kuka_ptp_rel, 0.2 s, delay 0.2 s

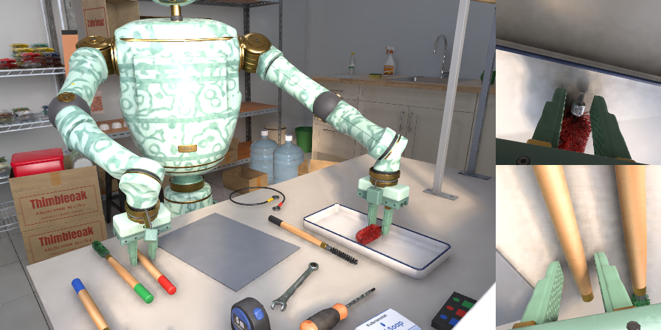R joints 76 12 -93 52 114 -102 49, 528 -142 17, -24 -10 -96, 41 -91 -1, 33. L joints 57 38 -43 52 85 -101 -31, 564 430 26, -1 0 -100, 90 44 -1, 26. Torso joints 303. Base. Camera 1294 -78 462, -93 22 -31, 24 97 -2

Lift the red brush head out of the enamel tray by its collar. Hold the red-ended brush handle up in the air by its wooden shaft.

R: PTP_REL {A1 -0.02, A2 -0.11, A3 0.02, A4 -0.24, A5 -0.01, A6 0.01, A7 -0.12}
R: GRIP(0.0)
L: PTP_REL {A1 0.06, A2 -0.02, A3 0.00, A4 -0.06, A5 0.02, A6 -0.07, A7 0.00}
L: GRIP(0.0)
